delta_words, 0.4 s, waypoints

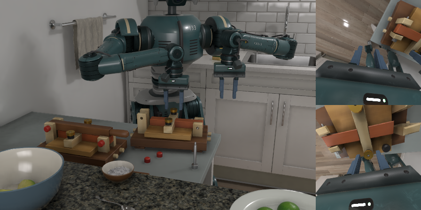R 58 424 1277, 0 100 1, -98 0 20, 45. L 260 375 1257, 0 100 0, -99 0 10, 35. Base. Camera 543, 0 31 95, 100 1 0

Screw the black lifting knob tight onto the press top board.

R down 34 tipaway 0 L right 0 B500500500
